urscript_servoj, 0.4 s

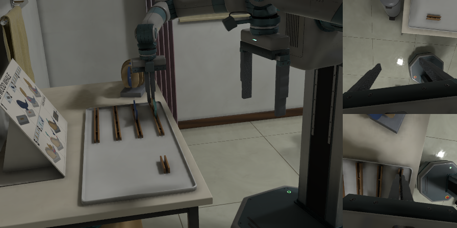R joints 76 62 -89 119 -101 84 -18, 499 -336 779, -1 0 -100, -97 25 0, 5. L joints 102 69 -86 122 102 -100 55, 471 378 985, 0 0 -100, 0 -100 0, 128. Torso joints 623. Base. Camera 1045 1214 1353, -35 -86 -36, -92 39 -5
servoj([1.3333, 1.0802, -1.5576, 2.0853, -1.7653, 1.4586, -0.3074]) # right
rq_move(245) # right
servoj([1.7817, 1.2040, -1.5055, 2.1343, 1.7761, -1.7500, 0.9517]) # left
rq_move(0) # left
set_torso([0.623])
set_base([0.000, 0.000, 0.0000])

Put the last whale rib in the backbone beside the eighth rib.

servoj([1.3625, 1.0868, -1.5401, 2.0993, -1.7319, 1.4902, -0.3051]) # right
rq_move(255) # right
set_base([0.000, 0.000, -0.0002])
